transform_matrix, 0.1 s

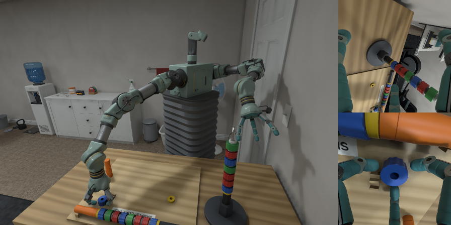R 173 -772 19, 0 -1 -100, -96 -26 0, 55, tips 0 -36 137, 31 18 137, -30 18 137. L 583 -202 296, 52 -36 -78, 84 2 55, 142, tips 0 82 147, 71 -41 147, -71 -41 147. Base. Camera 841 -910 671, -72 60 -35, 65 76 -4
right matrix: 0.263 -0.965 -0.002 0.173 -0.965 -0.263 -0.006 -0.772 0.005 0.004 -1.000 0.019; gripper: 0.055; thumb: 0.000 -0.036 0.137; index: 0.031 0.018 0.137; middle: -0.030 0.018 0.137
left matrix: 0.185 0.836 0.516 0.583 0.931 0.018 -0.364 -0.202 -0.313 0.548 -0.775 0.296; gripper: 0.142; thumb: 0.000 0.082 0.147; index: 0.071 -0.041 0.147; middle: -0.071 -0.041 0.147
base: 0.000 0.000 0.000

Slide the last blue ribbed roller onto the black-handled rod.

right matrix: 0.178 -0.984 -0.001 0.177 -0.984 -0.178 -0.007 -0.775 0.007 0.002 -1.000 0.020; gripper: 0.056; thumb: 0.000 -0.036 0.138; index: 0.030 0.019 0.137; middle: -0.030 0.018 0.136
left matrix: 0.185 0.836 0.516 0.583 0.931 0.018 -0.363 -0.202 -0.313 0.548 -0.775 0.296
